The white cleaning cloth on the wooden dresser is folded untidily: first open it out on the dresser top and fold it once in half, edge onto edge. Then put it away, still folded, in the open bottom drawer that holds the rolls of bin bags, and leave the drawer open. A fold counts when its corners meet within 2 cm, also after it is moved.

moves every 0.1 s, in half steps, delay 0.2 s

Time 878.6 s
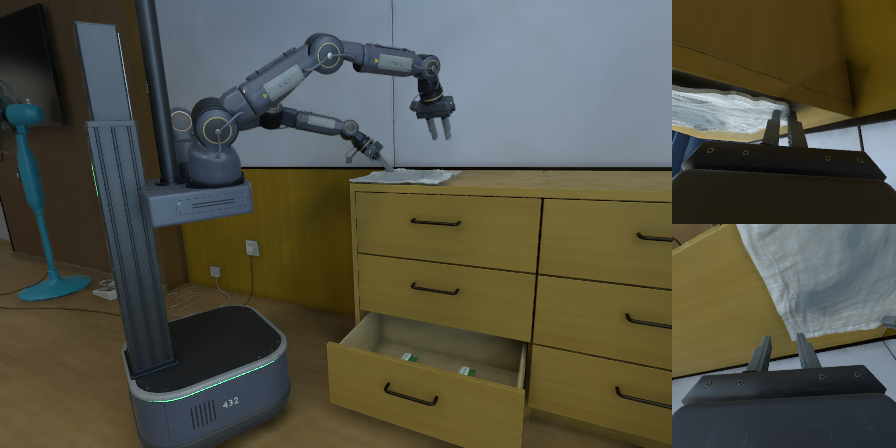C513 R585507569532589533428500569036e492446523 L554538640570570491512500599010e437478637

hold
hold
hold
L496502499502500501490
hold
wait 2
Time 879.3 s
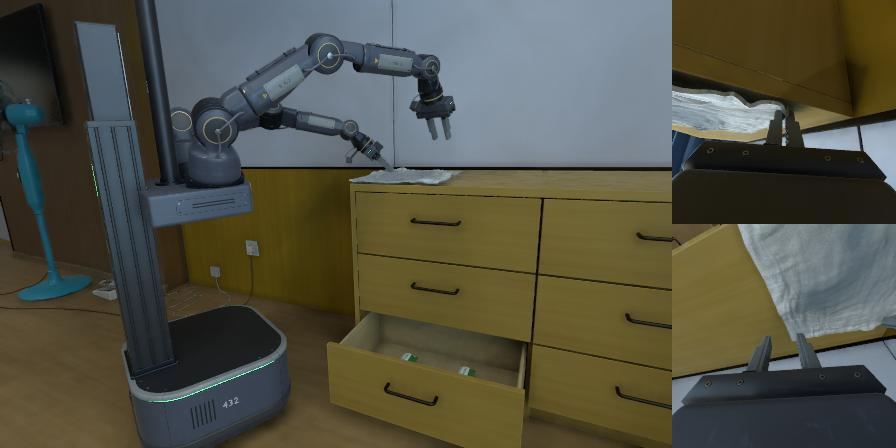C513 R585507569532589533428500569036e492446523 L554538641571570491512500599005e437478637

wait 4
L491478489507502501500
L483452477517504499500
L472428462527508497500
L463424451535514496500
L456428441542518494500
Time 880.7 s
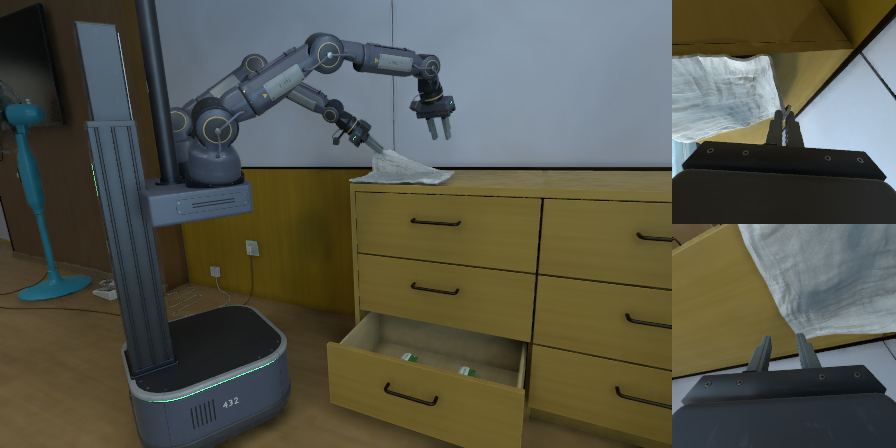C513 R585506569532589533428500569036e492446523 L541516620576564507529455585004e429440622

L463510454521516494500e501498347
L461516453519516493500e498518350
L458526442522518490500e495540344
L452540434522518490500e494560346
L456550438518514492500
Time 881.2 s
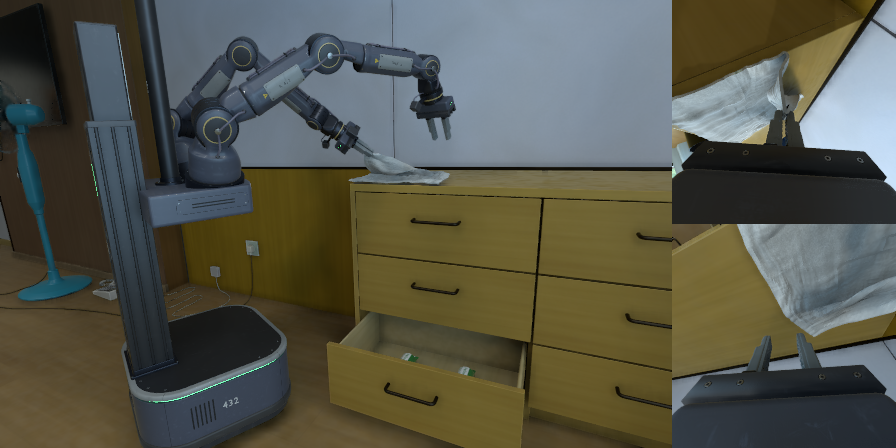C513 R585507569531589533428500569036e492446523 L530519605581558507539437567004e428433582

L461556447512510495500
L469554460
L478538473
L489516488
L494504498
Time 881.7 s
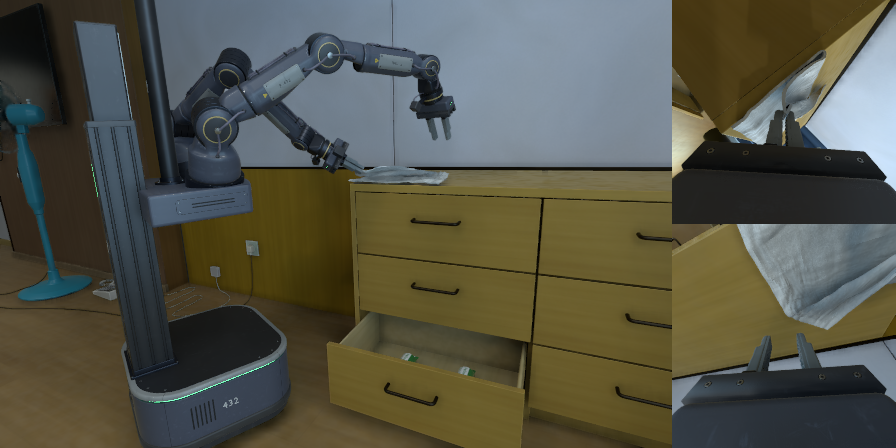C513 R585507569532589533428500569036e493446523 L521532591585553506541428556004e426449551

hold
hold
hold
R493508520501506498500
R489520543501512498500
R486532565503518497500
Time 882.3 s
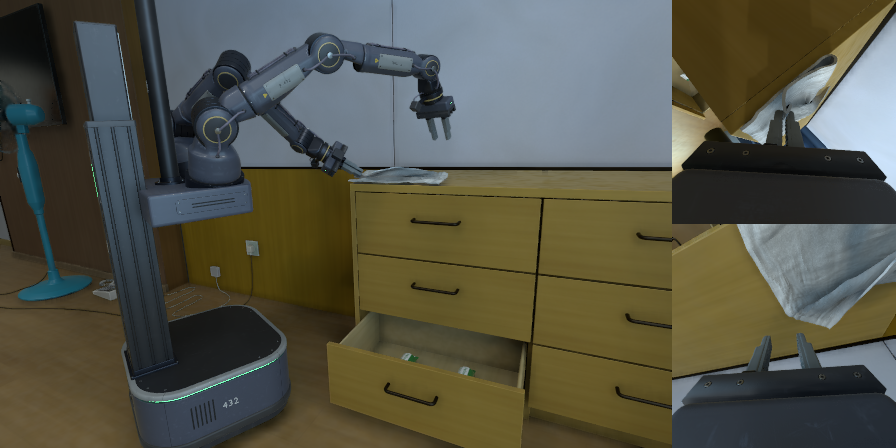C513 R585507569532589533428500569036e493446523 L520534590585553505542428556004e425451549

R485538575504520495500
R483542583504522495500
R482544585504524495500
R482546588504524495500
R482544585504524495500
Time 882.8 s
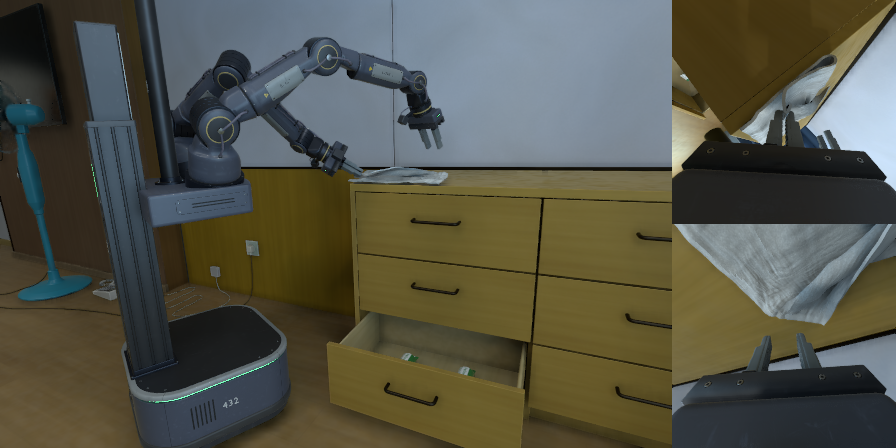C513 R582515585539587530439500579036e490447534 L520534590585553506542428556004e425451549

R482544585504524495500
R484542579504522493500
R486550562504516495500
R491552537503510497500
R494546516
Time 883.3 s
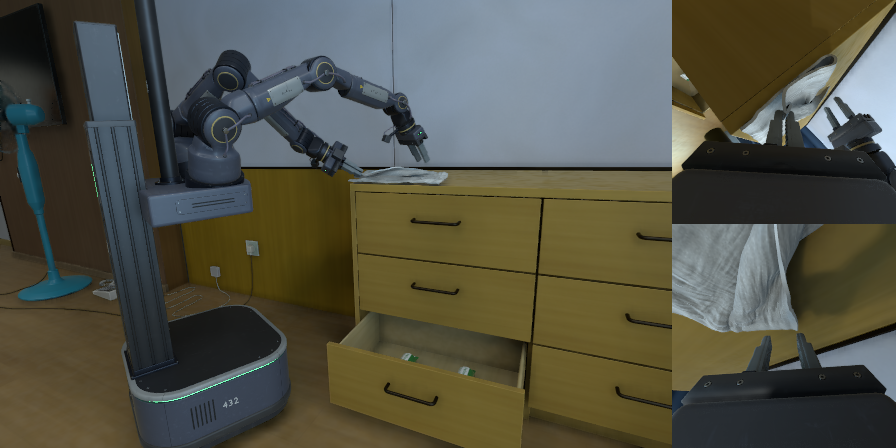C513 R578528608548585523458499591036e486456553 L520534590585553506542428556004e425451549

R495532506
R498514499
hold
hold
hold
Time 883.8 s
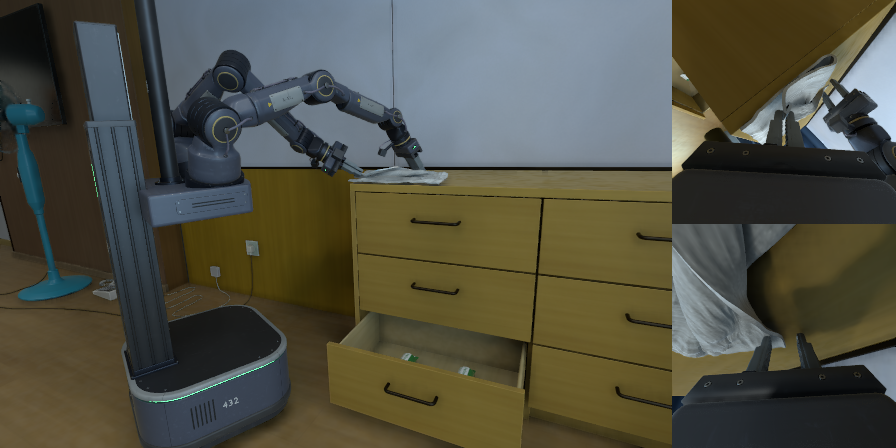C513 R577538613550584522462498593036e486464558 L520534590585553505542428556004e425451549

R497496497
R498488496
R502488491
R506494487
R505502491
R500508497
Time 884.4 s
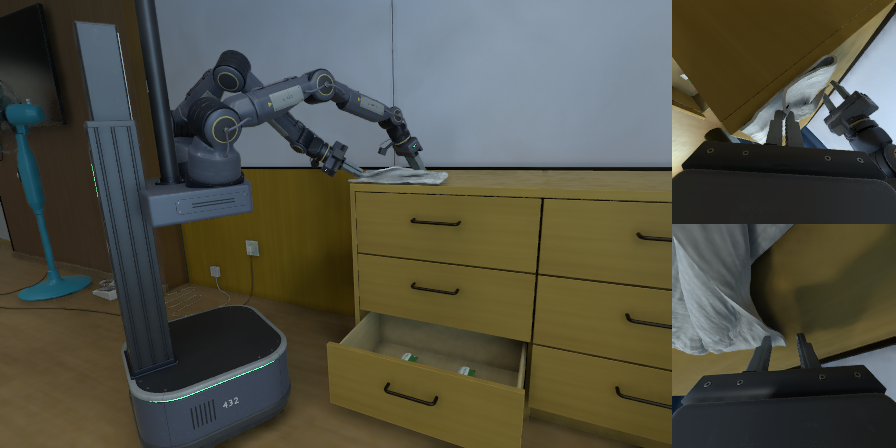C513 R577537613550584522462498592036e486463558 L520534590585553505542428556004e425451549

R497508500
hold
R497502500
hold
hold
R497502497500500500464
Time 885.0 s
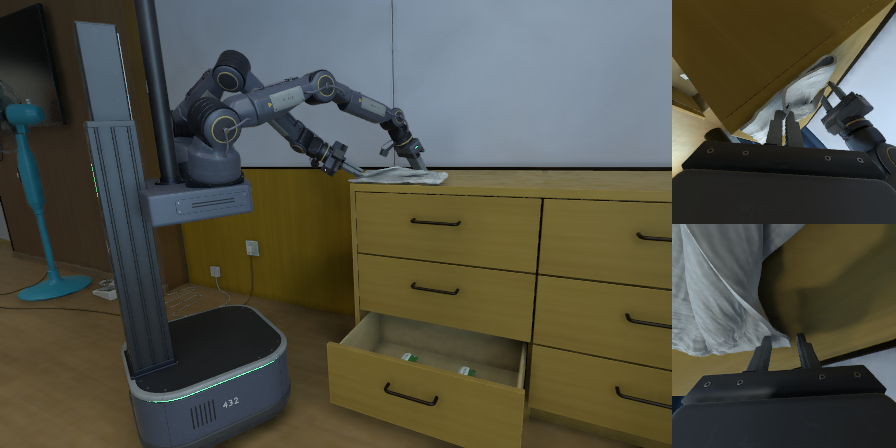C513 R578538611550584522462499592036e487464557 L520534590585553505542428556004e425451549

R498502496
R501502490
R503502484
R503502484
R501502490
R500502494
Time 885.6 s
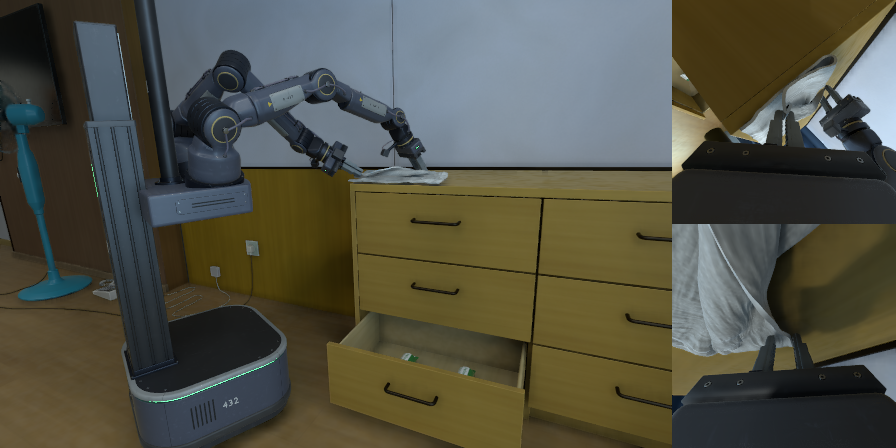C513 R579538609550584522462499593018e487463556 L520534590585553505542428556004e425451549

hold
hold
hold
R493480486507506504500
R488458474516514506500
R487436460523522507500
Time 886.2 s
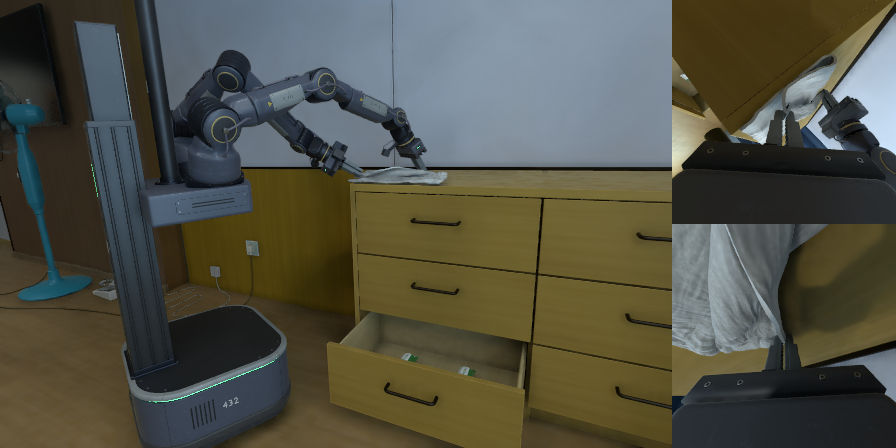C513 R579538608550584522462498592003e487463555 L520534590585553506542428556004e425451549

R485430450530528508500
R486432437537536506500
R488442426541544504500
R488458420540546503500
R488470413540548500500
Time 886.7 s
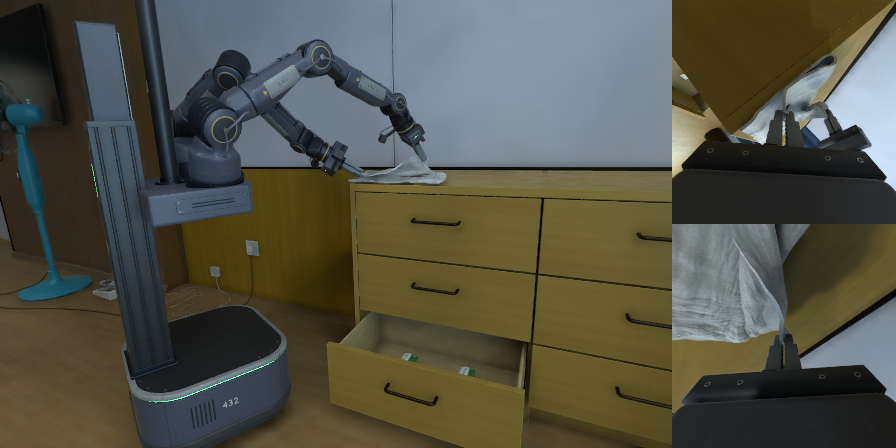C513 R577523597551580531483474595003e484443543 L520534590585553505542428556004e425451549

R490490411538548496500
R491506407535548493500
R490524409531546492500
R489532416525542493500
R488546426518534492500
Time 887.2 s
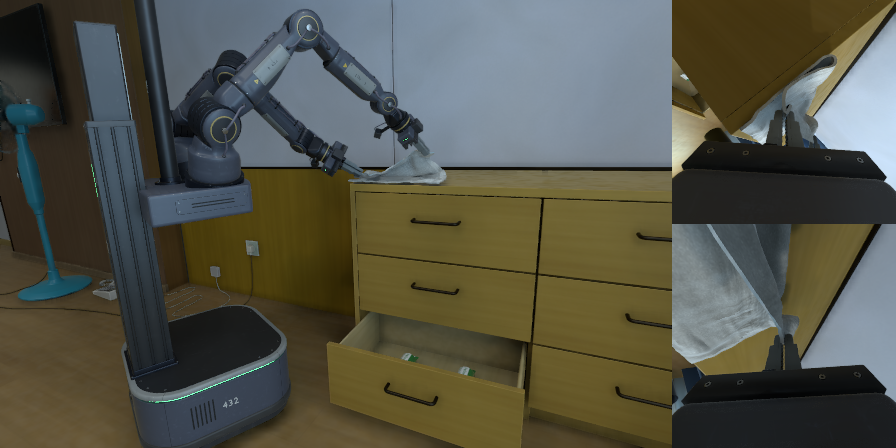C513 R574518574566568532521442579003e479430530 L520534590585553505542428556004e425451549

R487554436511526494500
R488552453505514497500
R489540470
R492522485
hold
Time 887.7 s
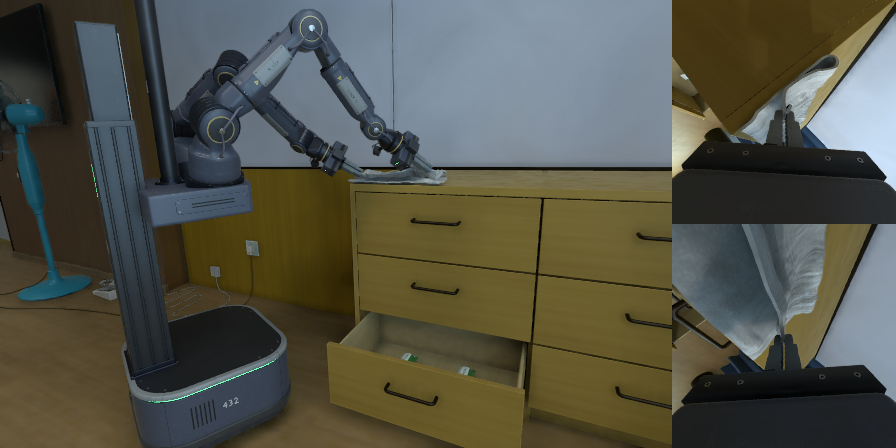C513 R572531555578559522537430561003e483433524 L520534590585553505542428556004e425451549

hold
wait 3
R500498500
hold
hold
hold
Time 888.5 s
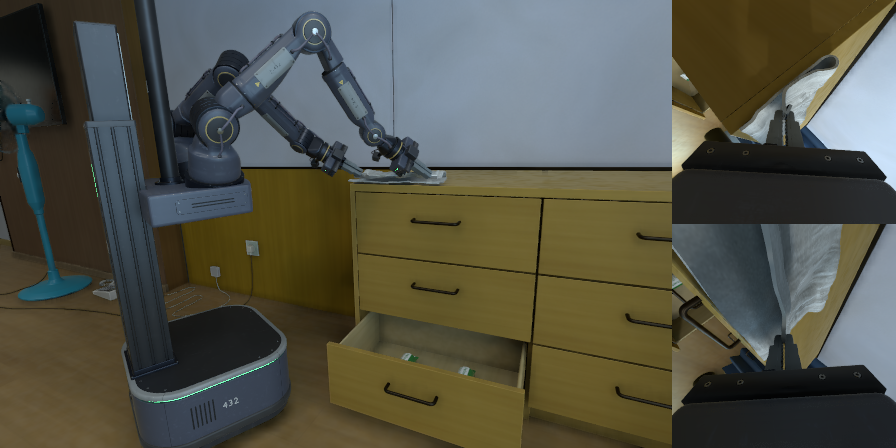C513 R571534553578559522537430561003e485434522 L520534590585553505542428556004e425451549

hold
R498500485 L492500491
R496502468 L486500483
R495502461 L485500481
R495502466 L488500487
R499500480501502498500 L491500495
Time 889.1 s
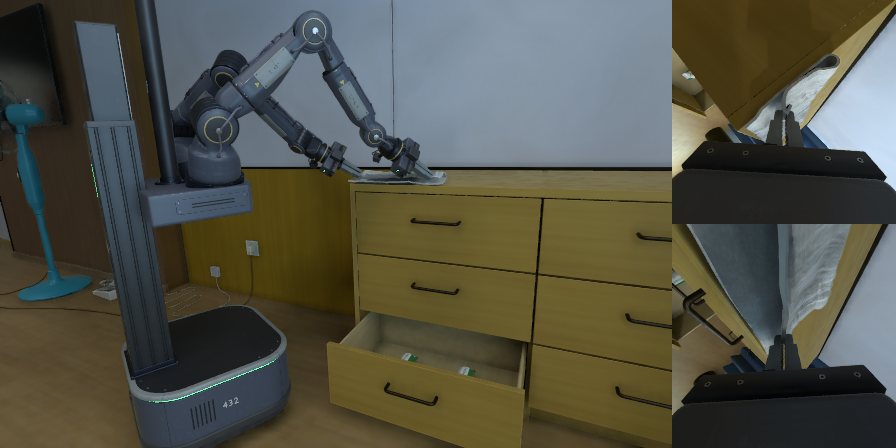C513 R571534549577559522537430561003e485434519 L518534588585553505542428556004e424451547

L494500500
R500498497
hold
R500496497500500500500
R497494492 L496496499
R492492485 L494494495
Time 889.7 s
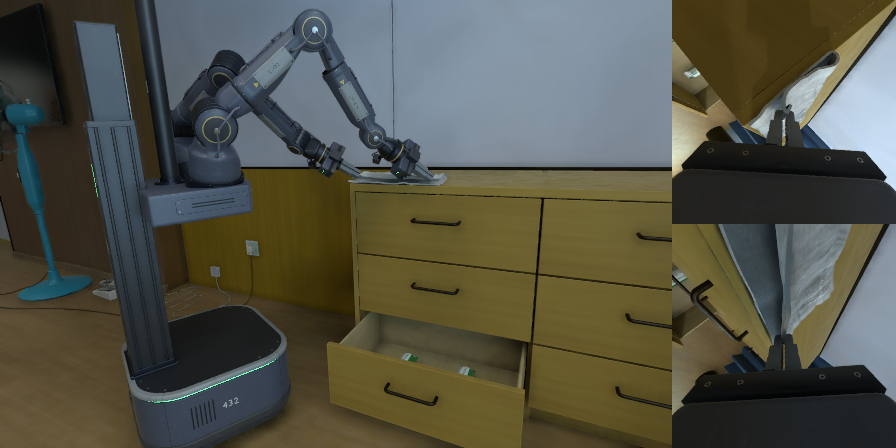C513 R570535545578559522537429560003e486434515 L518534586585553505542428556004e423451546

R492494488 L495494496
hold
hold
hold
R500496500498500499527 L496498502500500500526
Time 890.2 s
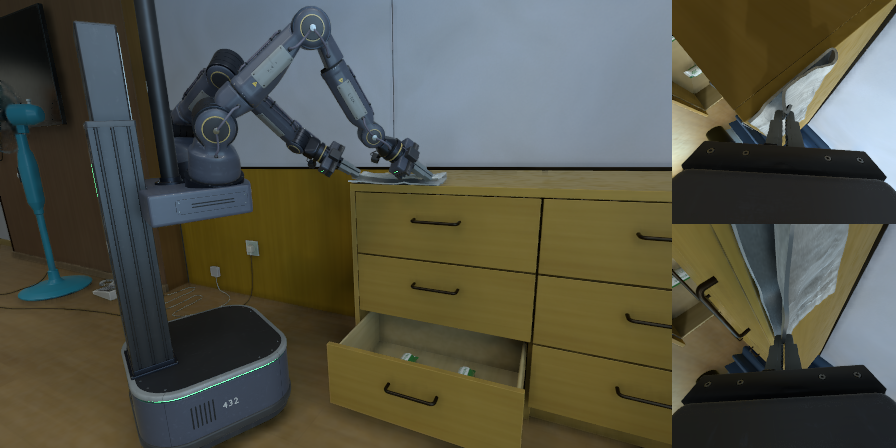C513 R569534544577559522537429560003e485433513 L518534585585553505542428556004e422450545

hold
hold
hold
hold
hold
R497494497 L495496496
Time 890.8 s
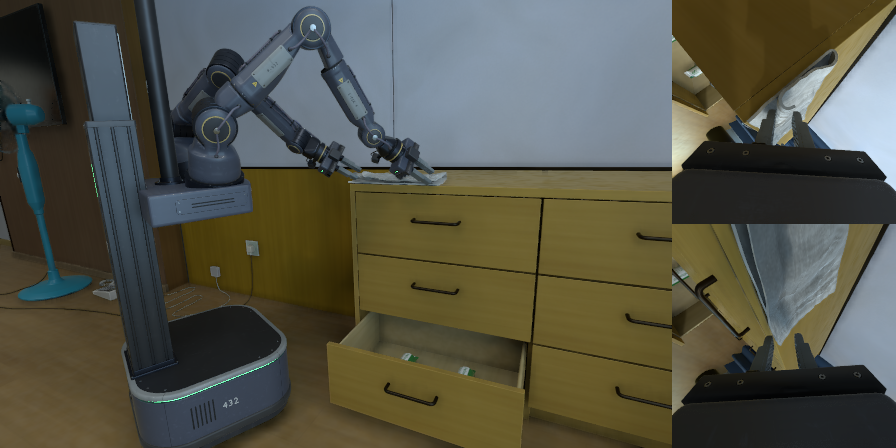C513 R569534543578559522537429560030e485433513 L517534585585553505542428556029e422450545

R489482482 L485488481
R480466472497494500500 L474476466499494502500
R482452481489472501500 L478458467490470502500
R489446498479448500500 L489450480479444506500
R495456512472440499500 L501458493473434506500
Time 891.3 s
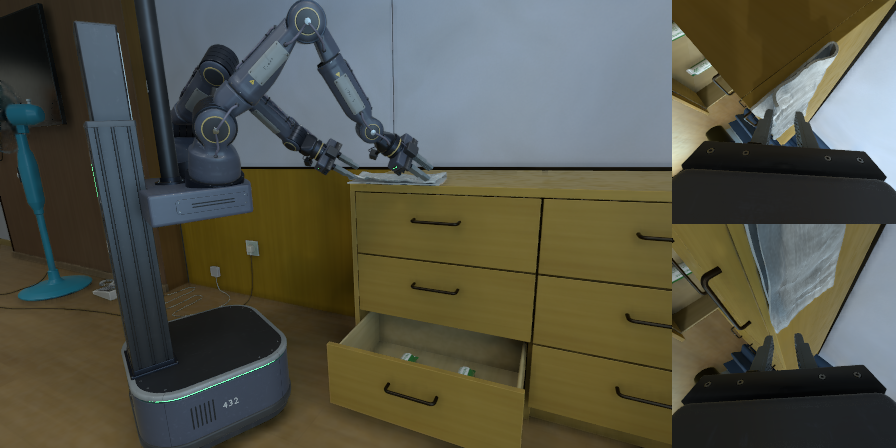C513 R567530540577560524535431563030e483431509 L514530581584554508540429558030e418448543

R499466520469440496500 L506466505471434506500
R502478531467440495500 L510478516468434504500
R505484534467440495500e519560426 L514484520465434501500
R507490538466438494500 L517492523463432500500
R506494545464436495500 L517496526460432500500
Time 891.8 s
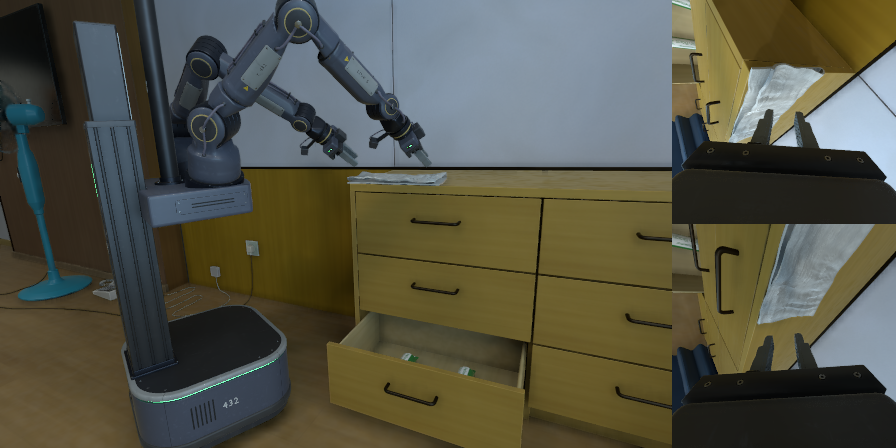C513 R567521544559568543492452587030e480433485 L516521581567564538498450587030e411442541

R506496545463436494500 L517496526460432500500
R504496544463436494500 L519496524460432500500
R504498541464436495500 L518498521462432498500
R504498541464436495500 L518498521460432497500
R502498534467444495500 L514498517464440498500
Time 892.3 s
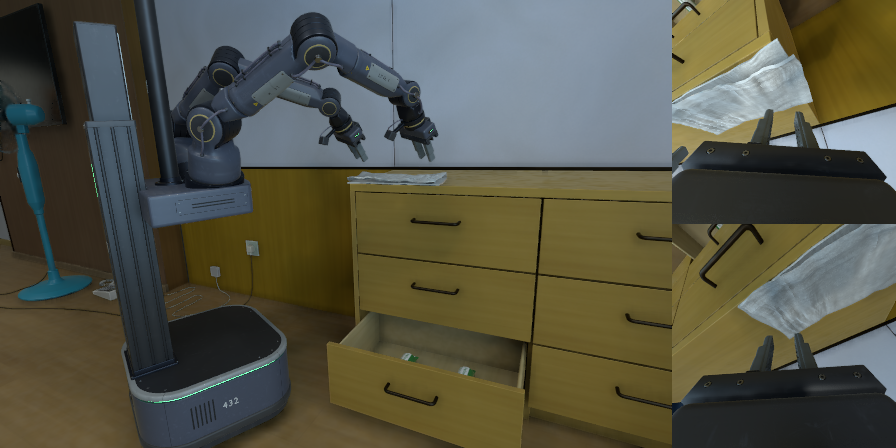C513 R569520555536581546440483578030e488447481 L521520587540579546443482580030e423448548

R502496525474458496500 L512496513472454499500
R501498514484474497500 L506496508482472500500
R499498507 L500498503493488499500
R497498500498498499500
L497498500500500500500
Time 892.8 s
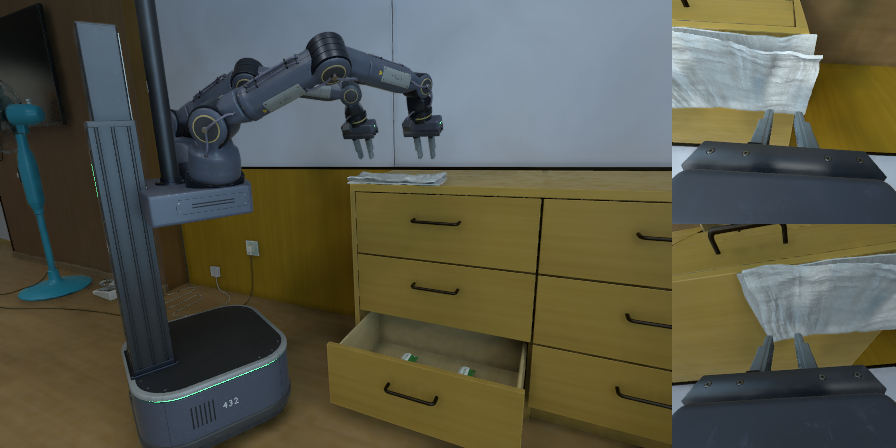C513 R571520562522590538414500551030e495455492 L525520590523590537414500552030e434454561

hold
hold
R472502502498498511470 L493506496488502495470
R444508504496496526500 L487516494472504489500
R417514507494492537500 L480524493459506486500
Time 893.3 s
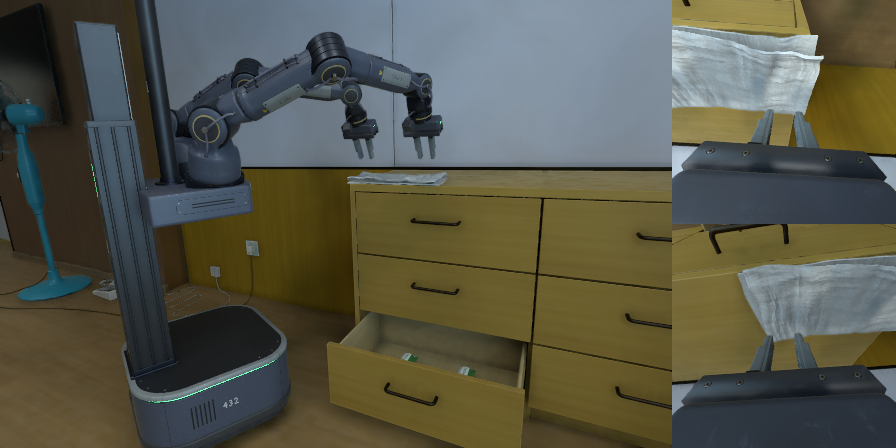C513 R570520562522590538414499551030e496455493 L525520590523590537414501551030e435454561

R401518507492490546500e509518511 L475528489451506483500
R393520507491490550500e512524513 L474530488445508481500
R390522507491490550500 L475530486445508481500
R393528513492490546500 L478532489454506483500
R400534517491488540500 L481534491464504487500
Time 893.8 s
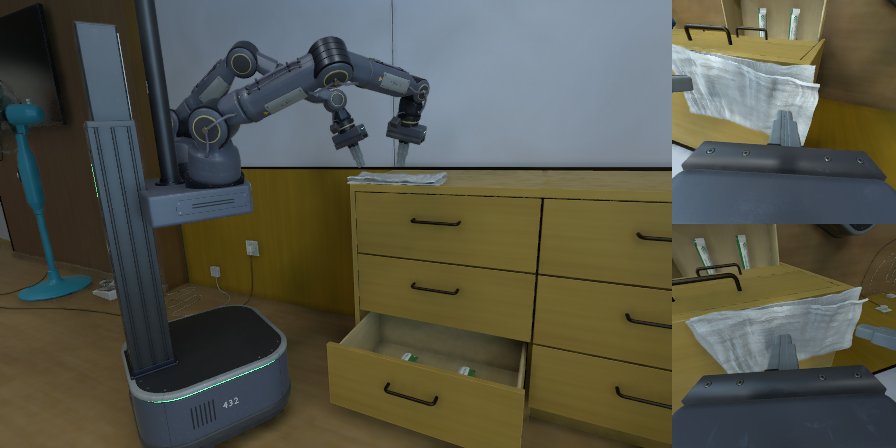C513 R547525563484594532416470546000e497457494 L520528587537593497420534549000e430439572

R425542516494490532500 L488532495480502493500
R450544512496494520500 L494526498
R472540505 L497516497498502499500
R489528504
R497514500
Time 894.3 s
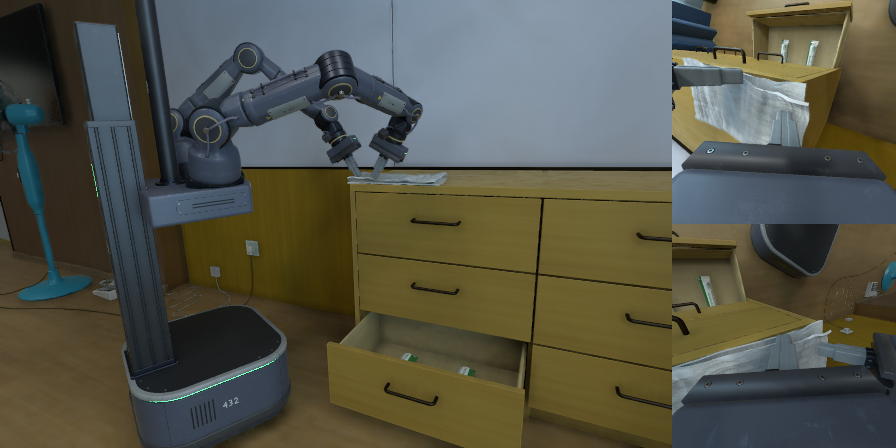C513 R528536566456587524424450542000e500463498 L517536585544587476424550542000e431435592

hold
hold
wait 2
L495500493
L493500486
L495500482
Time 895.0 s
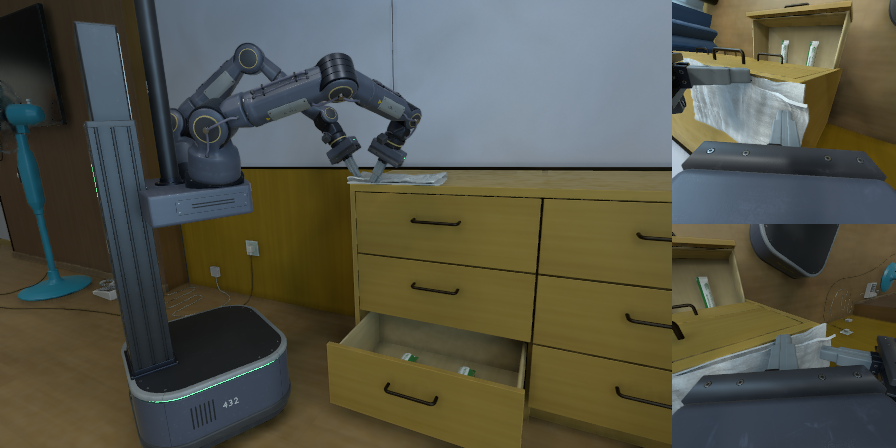C513 R527538566456587524424450542000e500465498 L517536586544586476424550542000e431436593

R499504502 L496498483
L496498480
L496498480
L497498482
L498500485
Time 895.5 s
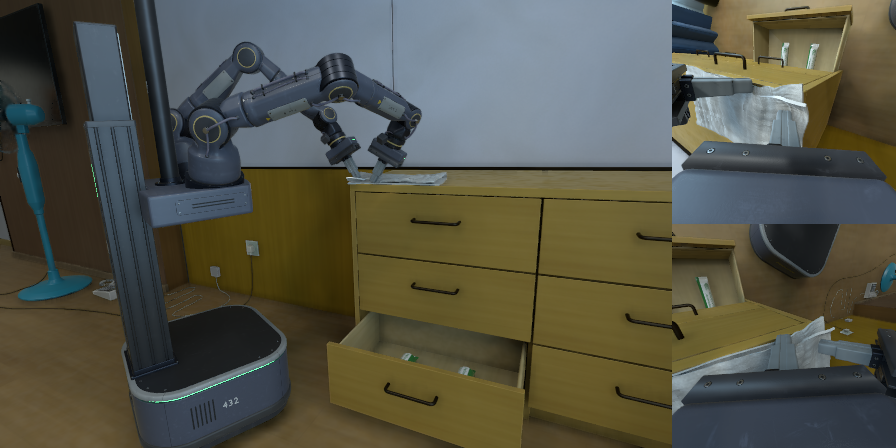C513 R527538567456587524424450542000e500465499 L516537581544586476424550542000e431435590

hold
L497498497
hold
hold
hold
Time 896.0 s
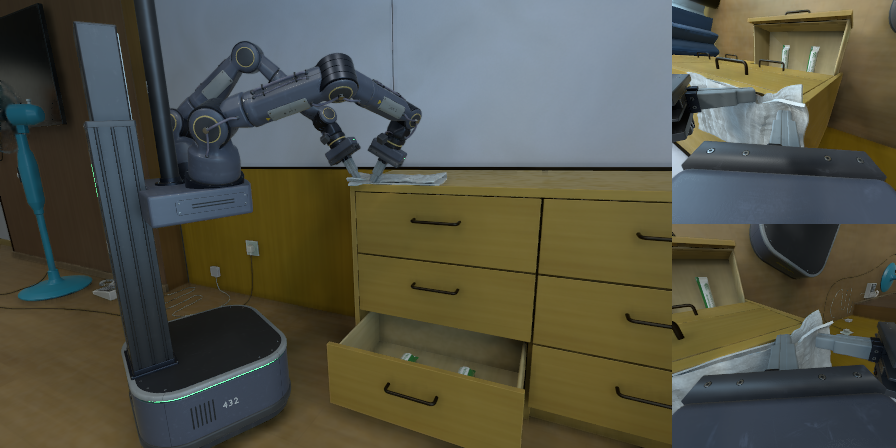C513 R527538567456587524424450542000e500465499 L516537578544586476424550542000e431435588

Le502502507
Le503500518
Le503500530
Le504500532
R500496497500500500526 L497492500500500500526e499498526
R502476491500498497500 L496470502504504498500e488486508
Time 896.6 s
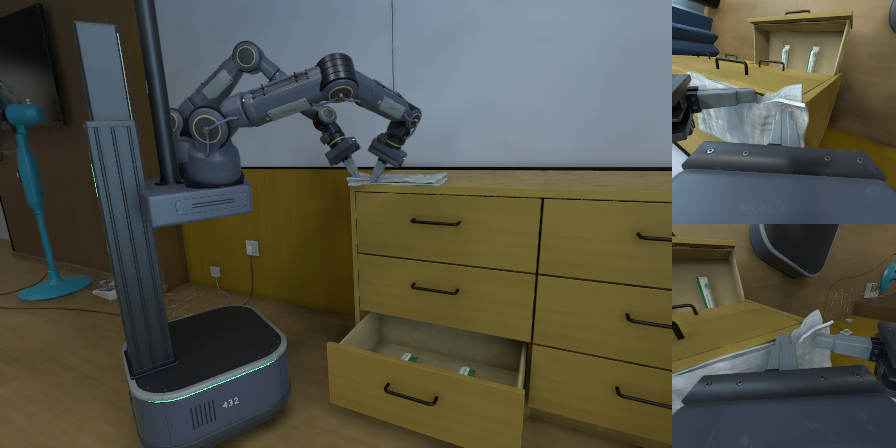C513 R527538567456587524424450542000e500465499 L516537578544587476424550542000e431435591

R509458484502492489500 L493456502514512496500e481476486
R522458472506476468500e484464473 L487460494531528492500
R536470462510462453500e479462460 L482476490546542490500
R543480460512458447500 L482486487553548488500
R544482462510456445500 L483486486554550486500
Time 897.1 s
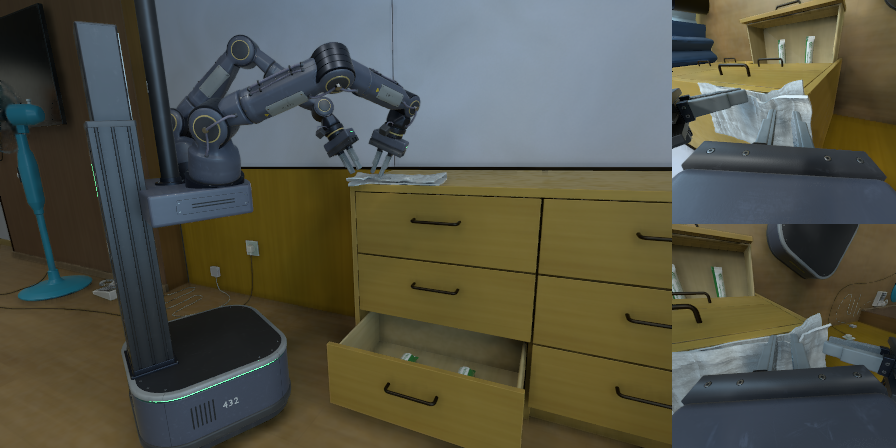C513 R531531562467592522413461531024e498460495 L514530577544588483434545560026e427430591

R546482460512456444500 L481490486557550489500
R544484462510456443500 L482492487559548490500
R543488463507458443500 L483494486556546493500
R542492465504458440500e465486446 L483496486559546496500
R543496463500460439500e467490447 L486498485561544497500
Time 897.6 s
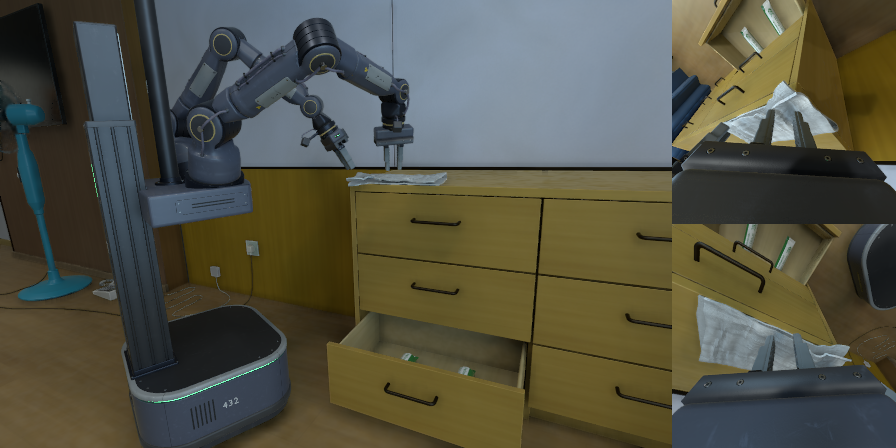C513 R543527551506596526401509490026e490450482 L510527574551586507474507596026e420428572

R540500463497462439500 L486502485561540500500
R539504465496464438500 L486502488562538501500
R535506469495468439500 L486502488560536502500
R527504476495474451500 L491502489550530501500
R519502482497480460500 L492502493540524500500
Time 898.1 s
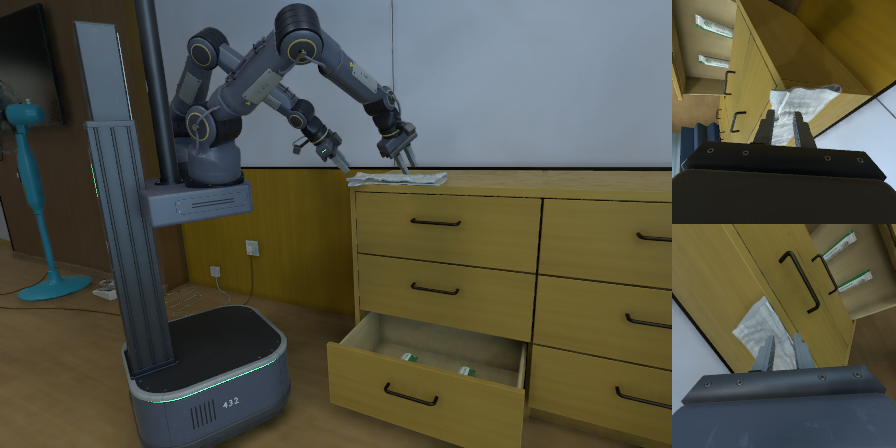C513 R555528542546581535430558457026e481446469 L507527570559574532512453588026e411435547

R516504485498482466500e495524475 L492502493534520501500
R513504488495482469500e498566442 L492500491531518501500
R514504483495486469500e497584434 L494500489530518502500
R512496489498492477500e496558456 L495500496520512501500
Re497530479 L497500500508504499500
